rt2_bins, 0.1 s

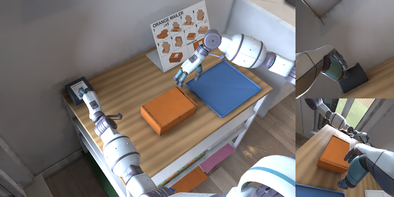R 706 -167 943, -3 0 -100, 20 98 -1, 78, tips 21 9 153, 30 107 154, 6 107 154. L 995 299 880, 85 -1 -53, -53 2 -85, 7, tips 22 -45 154, 30 -72 155, 6 -73 155. Base. Camera 102 578 1996, 48 -38 -79, -61 -80 1

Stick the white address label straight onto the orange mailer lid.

0 128 128 128 128 128 128 87 128 128 128 128 128 128 128 128 128 128 128 128 128 128 128 255 128 127 128 128 129 128 128 129 128 128 128 128
